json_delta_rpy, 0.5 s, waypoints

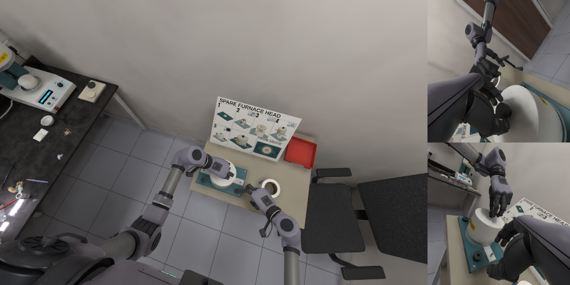R 310 -127 954, 10 27 -96, 70 67 26, 45, tips 15 17 124, 23 77 126, 5 77 125, -11 40 66, -27 37 59. L 381 26 971, 27 -18 -95, 22 97 -12, 38, tips 15 -20 125, 23 -73 126, 5 -73 125, -11 -40 65, -27 -38 59. Base. Camera 213 18 1781, 34 11 -93, 31 -95 0

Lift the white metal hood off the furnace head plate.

{"right": {"position": {"x": -0.1, "y": 0.0, "z": 0.0}, "grip": 0.58, "thumb": {"thumb_x": 0.0, "thumb_y": -5.9, "thumb_z": 0.0}, "index": {"index_x": 0.8, "index_y": 4.9, "index_z": 0.0}, "middle": {"middle_x": 0.0, "middle_y": 5.7, "middle_z": 0.0}, "ring": {"ring_x": -0.2, "ring_y": -0.2, "ring_z": -0.2}, "little": {"little_x": -0.3, "little_y": -0.1, "little_z": 0.1}}, "left": {"grip": 0.13, "thumb": {"thumb_x": 0.0, "thumb_y": -5.0, "thumb_z": 0.1}, "index": {"index_x": -0.4, "index_y": 5.7, "index_z": 0.2}, "middle": {"middle_x": 0.0, "middle_y": 11.0, "middle_z": 0.1}, "ring": {"ring_x": -0.2, "ring_y": 0.0, "ring_z": 0.1}, "little": {"little_x": -0.3, "little_y": 0.0, "little_z": -0.4}}, "base": {"forward": 0.0, "left": -0.2, "turn_left": 0.0}}
